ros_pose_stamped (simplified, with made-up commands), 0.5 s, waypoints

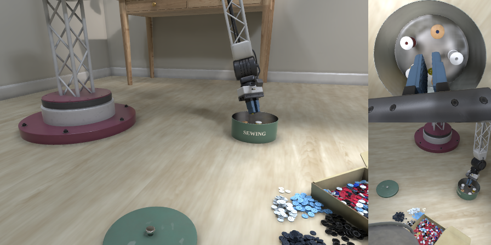R 858 104 117, 30 -33 -90, -74 -67 0, 11. Camera 964 -984 419, -35 88 -32, 93 36 -2
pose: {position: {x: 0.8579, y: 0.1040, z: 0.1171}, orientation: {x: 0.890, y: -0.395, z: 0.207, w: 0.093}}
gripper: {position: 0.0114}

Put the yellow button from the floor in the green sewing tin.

pose: {position: {x: 0.8572, y: 0.1022, z: 0.0325}, orientation: {x: 0.890, y: -0.394, z: 0.208, w: 0.092}}
gripper: {position: 0.0076}
